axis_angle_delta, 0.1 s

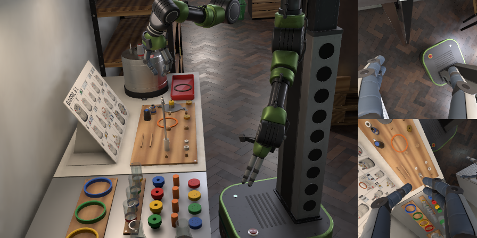R 505 58 302, -9 7 -99, -80 60 11, 21, tips 0 -20 146, 12 19 147, -12 19 147. L 240 340 12, 21 -27 -94, -52 -84 12, 126, tips 0 75 145, 12 -74 147, -12 -74 147. Base. Camera 670 1498 868, -14 -87 -47, -98 19 -6

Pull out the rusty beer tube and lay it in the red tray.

right position: -1.4 -7.0 0.3; rotation: -0.16 0.00 -0.99 3.6; gripper: 2.3; thumb: 0.0 -0.1 0.0; index: 0.0 0.0 0.1; middle: 0.0 0.0 0.1
left position: 0.0 0.0 0.0
base: 0.0 0.0 0.0
